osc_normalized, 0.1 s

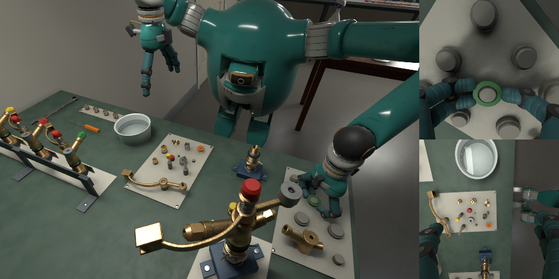R 418 -163 248, -1 0 -100, -100 -1 1, 126, tips 0 -75 146, 12 74 147, -12 74 147. L 481 329 6, 0 0 -100, 76 65 0, 28, tips 0 23 129, 12 -23 129, -12 -23 130. Base. Camera 881 174 537, -67 -27 -69, -39 92 2

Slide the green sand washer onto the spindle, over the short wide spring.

[0.000, 0.000, 0.000, 0.000, 0.000, 0.000, -1.00, 0.000, 0.000, 0.000, 0.000, 0.000, 0.000, 0.000, 0.000, 0.000, 0.000, 0.000, 0.000, 0.000, 0.000, 0.000, 0.79, 0.000, 0.000, 0.000, 0.000, 0.000, 0.000, 0.000, 0.000, 0.000, 0.000, 0.000, 0.000]
